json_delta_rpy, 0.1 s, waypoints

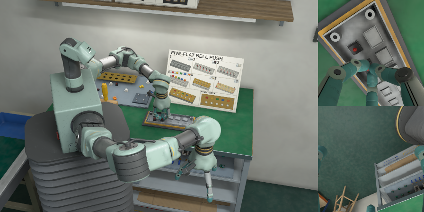R 383 -438 276, 0 0 -100, 0 100 0, 142, tips 0 -82 147, 71 41 147, -71 41 147. L 456 225 41, 5 9 -99, 49 86 10, 4, tips 0 6 145, 11 -5 147, -11 -4 147. Base. Camera -16 -1226 1254, 24 76 -60, 95 -30 0

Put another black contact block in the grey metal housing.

{"right": {"position": {"x": -0.5, "y": 0.6, "z": 0.5}, "rotation": {"roll": -0.1, "pitch": -0.1, "yaw": 0.0}}, "left": {"position": {"x": 0.0, "y": 0.0, "z": -4.0}, "rotation": {"roll": -0.1, "pitch": -0.1, "yaw": 0.6}, "grip": 0.00, "thumb": {"thumb_x": 0.0, "thumb_y": -0.5, "thumb_z": -0.3}, "index": {"index_x": -6.7, "index_y": 1.5, "index_z": -2.8}, "middle": {"middle_x": 6.7, "middle_y": 1.4, "middle_z": -2.8}}, "base": {"forward": 0.1, "left": 0.1, "turn_left": -0.1}}
